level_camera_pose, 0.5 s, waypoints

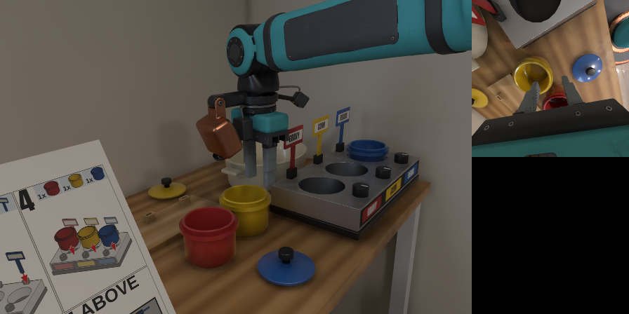R 34 251 646, 0 100 0, 56 0 -83, 44. Camera 380, -1 31 95, 100 4 0
R509563411500600500556500417044

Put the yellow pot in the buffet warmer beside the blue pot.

R508566411500600500556500417044
